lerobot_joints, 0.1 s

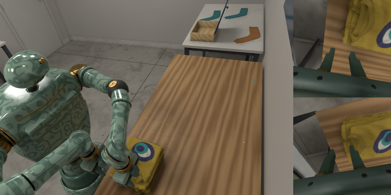R joints 113 27 -105 119 -116 84 -119, 417 -56 189, 15 10 -98, -13 99 8, 35. L joints 107 -6 -104 58 -113 102 38, 554 -39 189, 9 9 -99, -13 99 8, 35. Torso joints 310. Base. Camera 865 -278 947, -45 60 -66, 86 50 -13
{"right_j1.pos": 112.8, "right_j2.pos": 27.1, "right_j3.pos": -104.6, "right_j4.pos": 119.2, "right_j5.pos": -115.5, "right_j6.pos": 84.4, "right_j7.pos": -119.3, "right_grip.pos": 32, "left_j1.pos": 106.8, "left_j2.pos": -5.8, "left_j3.pos": -103.9, "left_j4.pos": 58.4, "left_j5.pos": -113.5, "left_j6.pos": 101.9, "left_j7.pos": 38.4, "left_grip.pos": 32, "t1.pos": 309.8, "forward.pos": 0.0, "left.pos": 0.0, "turn_left.pos": 0.0}

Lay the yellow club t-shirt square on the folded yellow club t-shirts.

{"right_j1.pos": 112.8, "right_j2.pos": 27.1, "right_j3.pos": -104.6, "right_j4.pos": 119.2, "right_j5.pos": -115.6, "right_j6.pos": 84.4, "right_j7.pos": -119.3, "right_grip.pos": 32, "left_j1.pos": 106.8, "left_j2.pos": -5.7, "left_j3.pos": -103.9, "left_j4.pos": 58.5, "left_j5.pos": -113.4, "left_j6.pos": 102.0, "left_j7.pos": 38.4, "left_grip.pos": 32, "t1.pos": 309.7, "forward.pos": 0.0, "left.pos": -0.1, "turn_left.pos": 0.0}
